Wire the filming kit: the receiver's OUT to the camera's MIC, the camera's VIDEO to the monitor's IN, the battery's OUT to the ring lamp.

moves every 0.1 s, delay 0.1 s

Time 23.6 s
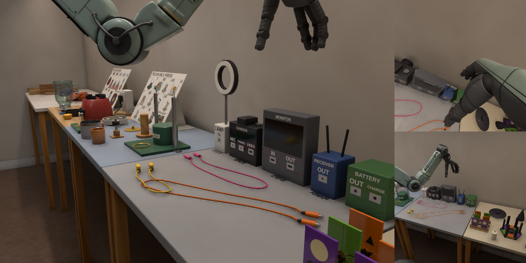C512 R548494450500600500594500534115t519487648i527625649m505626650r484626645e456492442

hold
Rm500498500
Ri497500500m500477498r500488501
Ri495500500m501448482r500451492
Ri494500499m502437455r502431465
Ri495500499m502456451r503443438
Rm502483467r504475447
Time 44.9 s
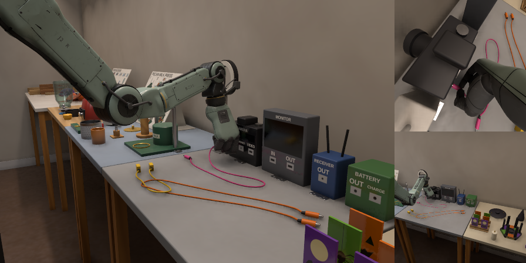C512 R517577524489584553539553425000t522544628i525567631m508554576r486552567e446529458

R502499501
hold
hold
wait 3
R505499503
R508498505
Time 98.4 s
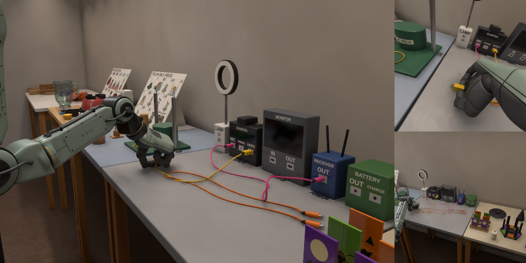C512 R462587505487594532593500537000t522543628i525568631m508554575r486552567e391552405

Rt502512494i502487492
Rt502511495
Rt502513494m500500501r500499501
Rt502516492i503484490
Rt502514493i503486492
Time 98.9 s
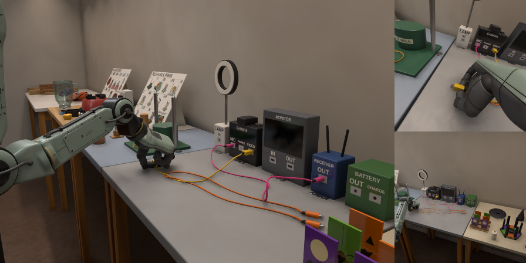C512 R462587505488594532593500537000t522542628i525568631m508555574r487552566e391552405

Rt501505498i501494497r500501500
Rt500499500i498500500m500500499r500501499
Ri499501500
Rt500499500i499501500
Rt500499500i499501500
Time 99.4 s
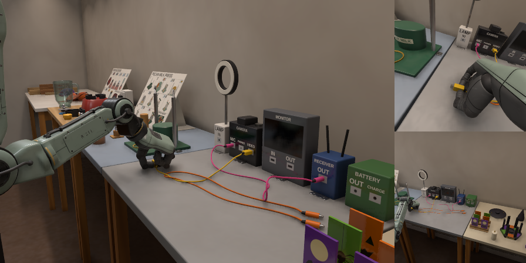C512 R462587505488594532593500537002t522541628i525569631m508555574r487553566e391552405

Rt500497500i499503500m500500501
Rt500493501i499508500m500499504r500498504
Rt500493501i499509500m500497508r500496507
Rt500494501i499508500m500498510r500497508
Rt500496501m500499509r500498508
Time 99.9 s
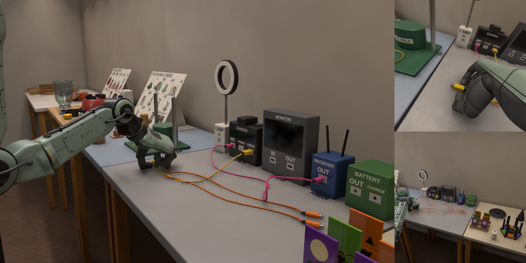C512 R462587505488594532593500537011t523535628i523578630m508552582r487549573e391552405

Rt500501501i499500500m500501508r500500507
Rt500507498i501492497m500501503r500500503
Rt501517493i503483492m500500498r500501498
Rt503524488i505477488m500500496
Rt502516492i503485493m500500496r500500497
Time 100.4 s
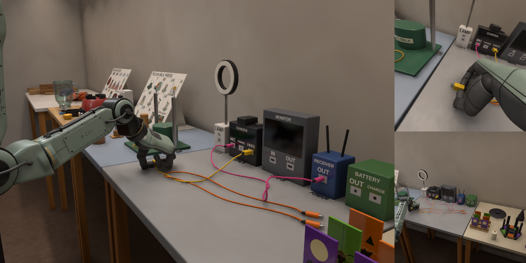C512 R462588505487594532593500537000t523542626i525570627m508552585r487549576e391552405

R500497500t501513494i502488495m500500496r500500497
R500494500t500508496i501492497m500500496r500500497
R501489499t500503498i500496498m500500496r500500497
R501484497t500499500i500499500m500500496r500501497
R502483494t500495501i499504501m500500496r500501497
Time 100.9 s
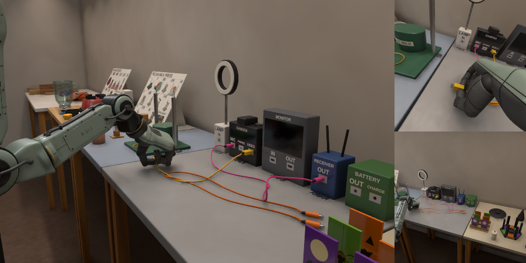C512 R462583504488594532593500537000t523542627i525570628m508553579r487549571e391552405

R503485493t500495502m500501497r500501497
R503489493i500503501m500500502r500500501
R502494494t500498501i500503501m500501510r500500508
R501498496
Ri499502501m500500507r500499507
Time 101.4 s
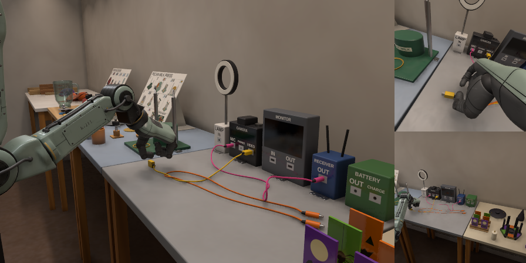C512 R463578501488594532593500537008t523537629i524576630m508554586r487550577e390552405

Rm500499504
Rr500499502
hold
hold
R504502508500495500500i500499500
R508505518500490500500
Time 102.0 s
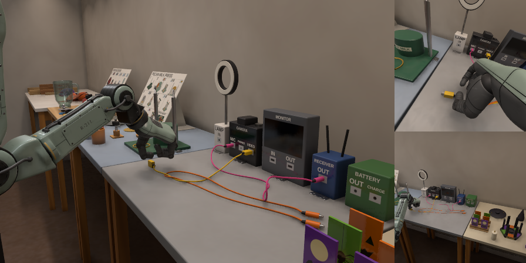C512 R464578502487594532592500539008t522537629i523576631m508552589r487549580e391553407

R514508525499486500500
R518510529500484500500
R517512523500490500500
R514513513500497500500
R505509504
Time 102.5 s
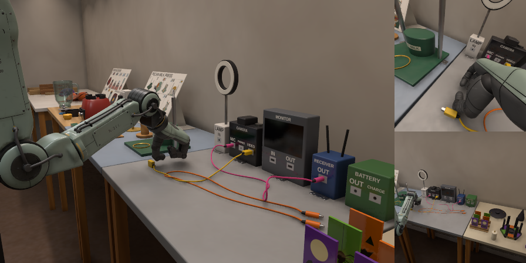C512 R472584514480594527582501557008t522537629i524576631m508552589r487549580e402553418

R496505498
R492500494501500499500
R491496493502500497500
R489494492505500492500
R487495491508500488500
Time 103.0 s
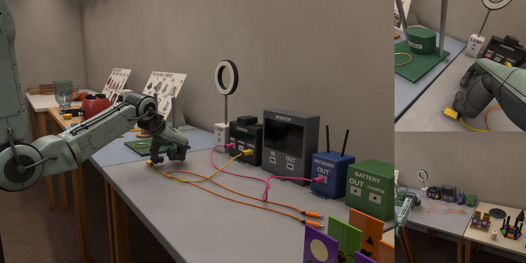C512 R468584512486594531582494557008t523537629i524576631m508552589r487549580e396553412

R485496490509500488500
R484497489508500491500
R485500489504500495500
R486502490500500500500
R487503492495500508500
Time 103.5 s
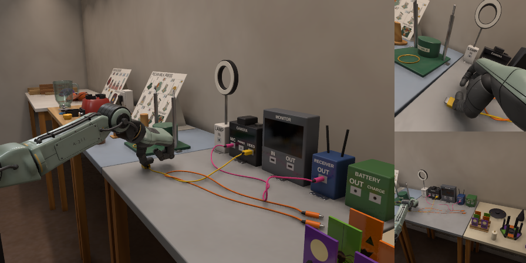C512 R460583506497592539581480556008t523537629i524576631m508552589r487549580e385551399

R490504493490500515500t499500500
R493504495487500519500
R495504497485500521500
R496503497487500518500
R496501497492500510500
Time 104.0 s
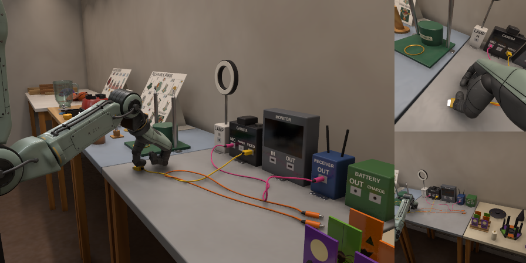C512 R455585503467592519581518555007t522538628i524575631m508552589r487549580e394553410

R497500498497499504500
hold
R500499499499500501500
hold
hold
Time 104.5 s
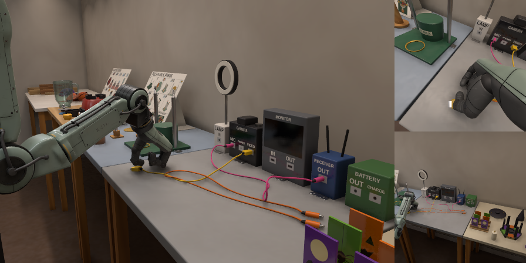C512 R454585502464592517581522555007t522537628i524575631m508552589r487549580e396553412

hold
R500500500
R500499500
R500496500
R499492498t501496500i500504499
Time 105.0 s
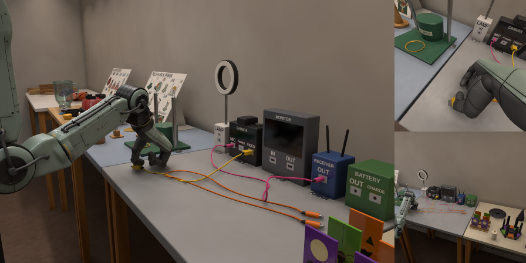C512 R454584502464592517581521555007t522537628i524575631m508552589r487549580e396553412

R498489495t500493501i499507500
R497488491503500496500t500494500
R496488487507500490500
R496492485508500488500
R496496487507500490500
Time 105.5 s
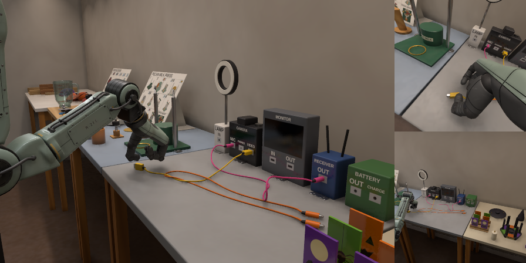C512 R453578497475594524582507556018t522531628i523582631m508552589r487549580e388552404

R497498492505500494500
R499500497
hold
hold
hold
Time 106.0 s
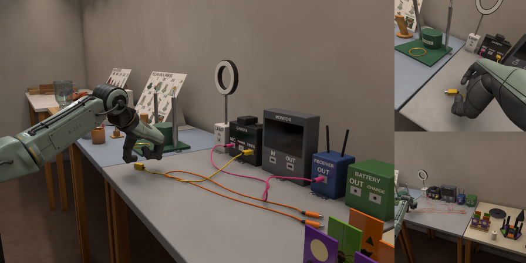C512 R452578495480594528582501557018t522531628i523582631m508552589r487549580e384551400

hold
R502501508500492499500t500503500i500496500
R505504518500483499500t500505500i500495500
R508506527500474500500i501495500
R510507532500469500500i500497500
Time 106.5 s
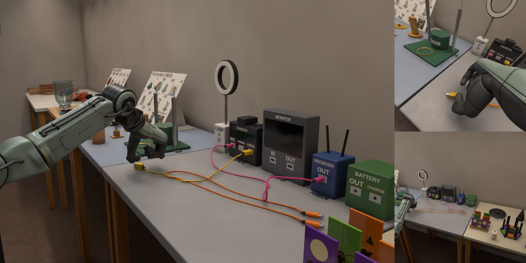C512 R454580502475594522567500575011t522535628i523578631m508552589r487549580e391553408

R511509530500477500500i500498500
R511512525t500501500
R507511514t501501499i501495498m500500499r500500499
R501509503t500499500i500499500m499500500r500499500
R497504495501500500500t500500501i500501500
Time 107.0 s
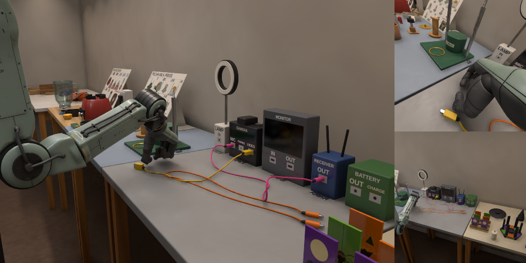C512 R458585512471594517550500587007t522536628i524574630m508552589r487548579e402553418

R495498491502500500500t500501501m500500501r500500501
R494495489506500497500
R492494487510500494500
R491495484512500493500
R490497483512500493500
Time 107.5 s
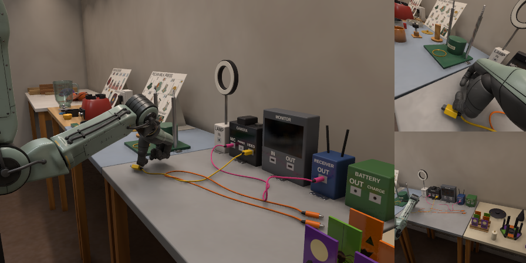C512 R455583506478593529549485586008t522537629i524576630m508552590r487548580e391553408

R490499484508501495500
R491501484
R492502486495500503500
R494504488487500508500
R495504491480499512500
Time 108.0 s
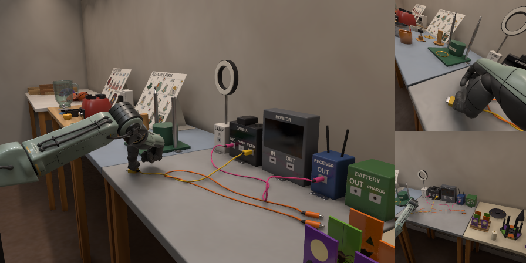C512 R450583498477593528550487586007t523538629i524576630m508552590r487548580e384552404

R496504494475499515500
R497503495479500512500
R498502495488500506500
R498500496495500503500
hold
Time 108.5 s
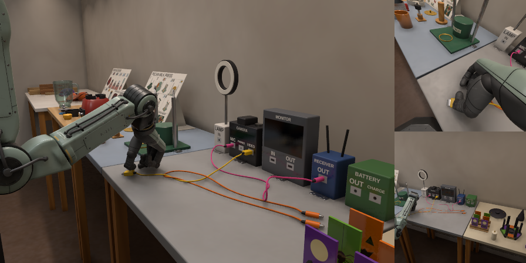C512 R447585494461592501549520585007t523538629i524576630m508552590r487548580e396553412

hold
hold
hold
hold
hold
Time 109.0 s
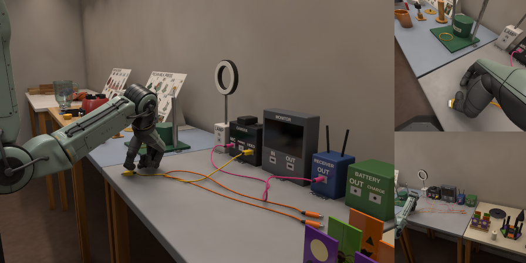C512 R447585494461592500549521585007t523538629i524576630m508552590r487548580e396553412

hold
hold
hold
hold
R500497500
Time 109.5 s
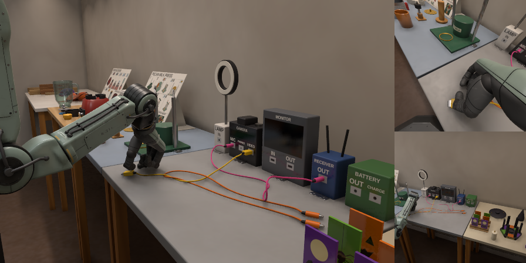C512 R447585494461592500549521585007t523538629i524576630m508552590r487548580e396553412

R500494499t500498500i500502500
R501490497t500494500i499505500
R501488493501500499500t500493501i499506500
R502488488507500496500t500495500
R502489485512500493500
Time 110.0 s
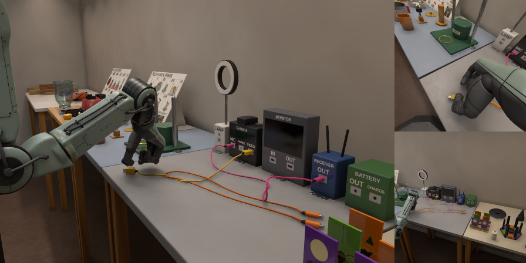C512 R448580491463593505550515585017t522531629i523582630m508552590r487548580e394553411

R501493485512500493500
R501498489509500495500
R501501494
hold
R500500500500500500500
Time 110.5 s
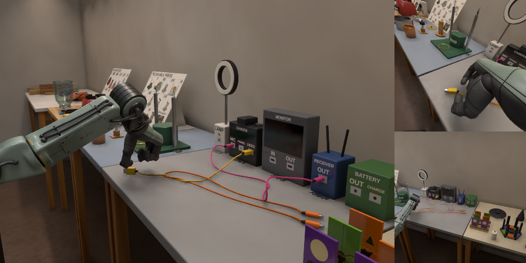C512 R449578486471594517550500586018t522531629i523582630m508552590r487548580e384552406

hold
hold
hold
hold
R499502510500492500500t500504500i501496500
R498504521500484500500t500505500i501495500
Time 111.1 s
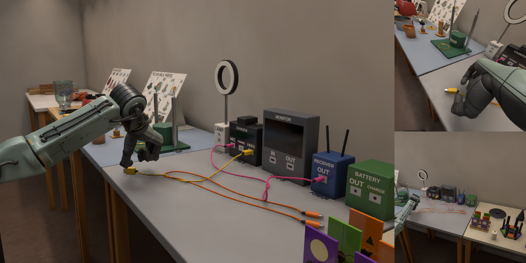C512 R448578488470594516546500589016t522531629i523581630m508552590r487548580e386552407

R497506531500475500500i501495500
R497509538500471500500i500497500
R498511535500481501500t500501500
R500512526500493501500t500502500
R500511512t500503498i501494498m500500499r500500498
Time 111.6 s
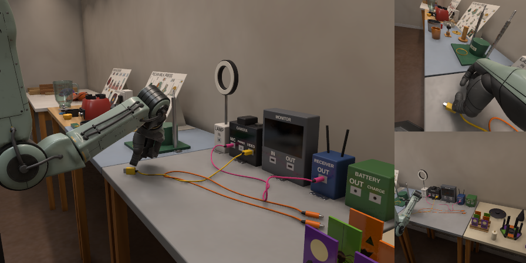C512 R447584505466594503512501599009t522536629i524576631m508552590r487548580e404553419

R499507500t500499500i500499500m499500500r500500499
R499502493t500501499i500498499m500500499
R499497489503501499500t500500501i500503501m500500501r500500501
R499495486508500499500i500502501
R498494484513500499500
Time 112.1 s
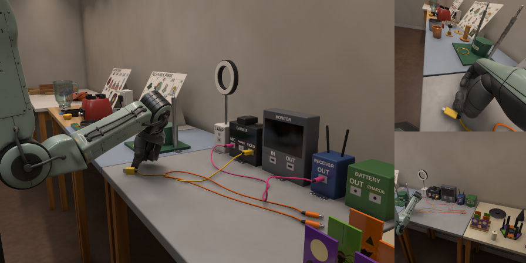C512 R447584501467594509512495599007t523538629i524575630m508552590r487548580e400553415

R498495483514500498500
R497497481513500498500
R497500481508500499500
R498501482501500500500
R499503485491500501500t500499500
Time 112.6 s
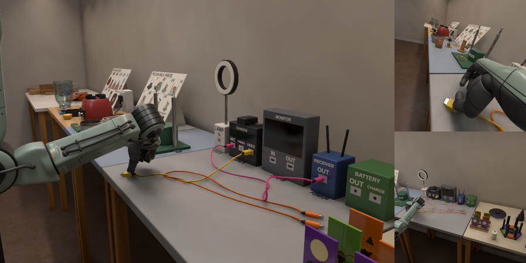C512 R446583493469591526512476596007t523538629i524575631m508552590r487548580e389552409

R499504488482500503500
R499504490474500504500t499499500
R499504492471500503500
R500502494479500502500
R500501495490500501500
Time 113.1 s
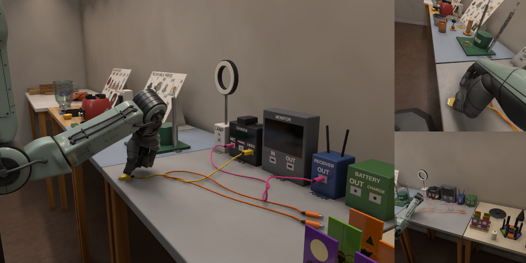C512 R445585485464593488513518598008t522537629i524575631m508552590r487548580e399553414

hold
hold
hold
hold
R500498499501499500500t500497500i499504500
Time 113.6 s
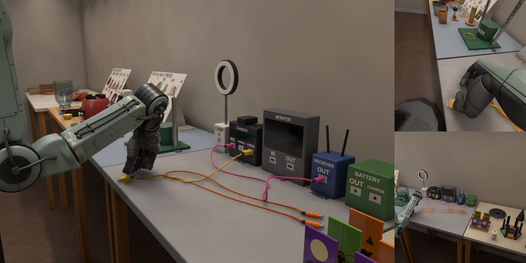C512 R445585484464592485513521597008t522537629i524575631m508552590r487548580e399553415

R499495498503497500500t501493501i499507500
R499494494507496499500t500494500
R499494489509495499500t500497500
R500496485511494500500
R500500483511493500500
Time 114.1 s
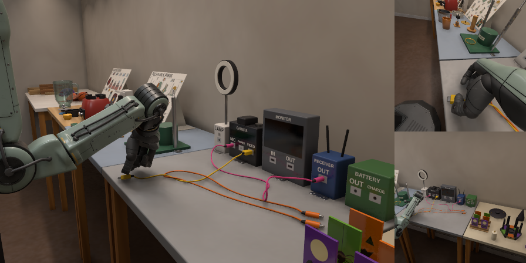C512 R445582480466594495505507600017t522531629i523582631m508552590r487548580e396553413

R500505487507495500500
R500508492
R500509496
R500510499
R500508500500500500500
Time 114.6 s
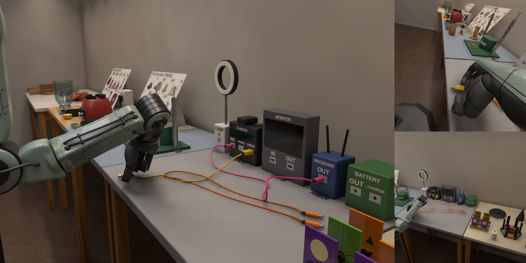C512 R445586476466594500500500600017t522531629i523582631m508552590r487548580e392553411

R500505500
hold
hold
Rt500502500i500498500
Rt500505500i500495500
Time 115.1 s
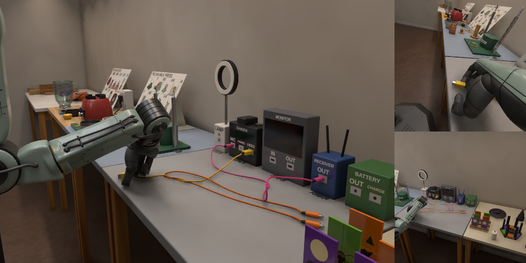C512 R445587476466594500500500600017t522531629i523582630m508552590r487548580e392553411

hold
Ri501495500
Ri501495500
Rt500501500i501495500
R500501500t500502500i500495500
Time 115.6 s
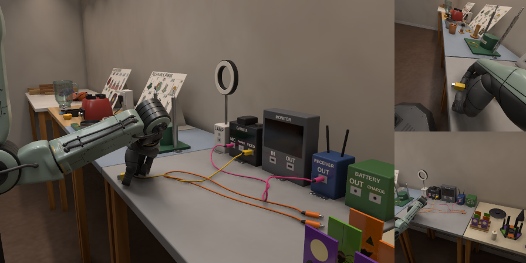C512 R445587476466594500500500600008t523536628i524574631m508552590r487548580e392553411

Rt500503500i500495500
Rt499503500i500495500
Rt500503500i501495500
Rt500503500i501495500
Rt500503499i501496498m500500499r500500499
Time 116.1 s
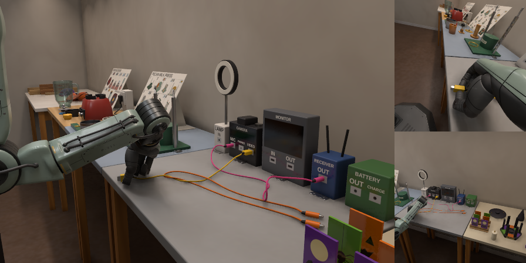C512 R445587476466594500500500600002t523539628i525568631m508552590r487548580e392553411

Rt501513494i502488492m500500497r500500497
Rt502523487i504480485m500499496r500500496
Rt502520490i504482488m500500496r500500496
Rt501517492i503483490m500500496r500500497
Rt501513494i503487493m500500496r500500497
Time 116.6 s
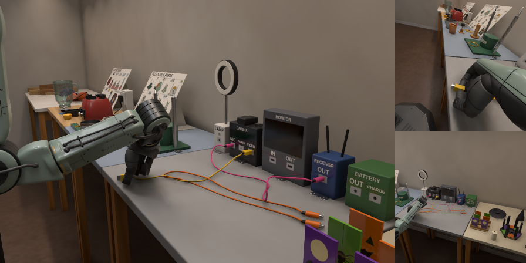C512 R445588476466594500500500600000t523541628i525567630m508552585r487548575e392553411

Rt501514493i503485491m500500496r500500497
Rt501511495i498488493m500500496r500501497
Rt502514493i498486491m500500496r500501497
Rt502514494i503487492m500500496r500501497
Rt501507497i501493496m500500499r500500499
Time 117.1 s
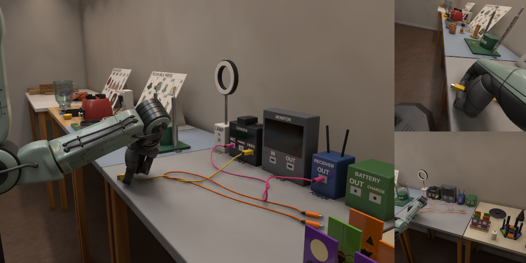C512 R445588476466594500500500600000t522541628i525567631m508552578r487550570e392553411

Rt500499500i500499500m500500502r500499502
Ri500501500m500500503
Rt500499500
Rt500499500i500501500
Rt500498500i500501500
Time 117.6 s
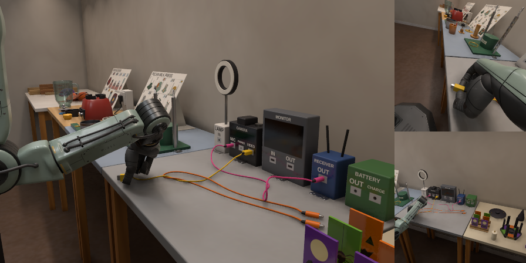C512 R445588476466594500500500600002t522539628i525568631m508552580r487549572e392553411

Rt500494501i499506500m500500501
Rt500490502i498513500m500500503r500500504
Rt500487501i498518499m500501505r500500506
Rt500486502i498516499m500500507r500500506
Rt500490500
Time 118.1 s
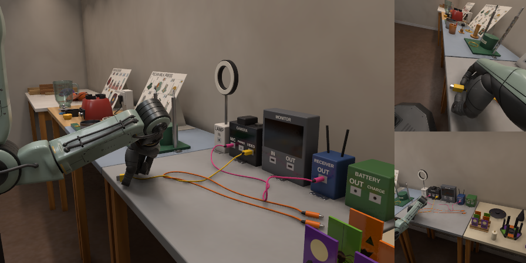C512 R445587476466594500500500600021t523528628i523584630m508553584r487548577e392553411

Rt500497500i500500501m500500504r500500502
Rt499503500i500497501
Rt499505500i500496501
Ri500496500
Rt500504500
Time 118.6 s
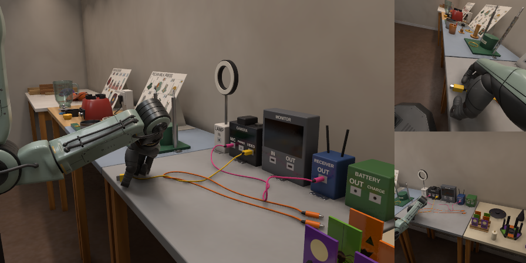C512 R445587476466594500500500600023t522526628i522585630m508552590r487548579e392553411

Rt500508499i501492498m500500498r500500499
Rt501518494i503483493m500500496r500500497
Rt502525491i504478490r500500496
Rt500494502i499508503m500500502r500500502
R500499501500499500500t499488504i497514506m500500503
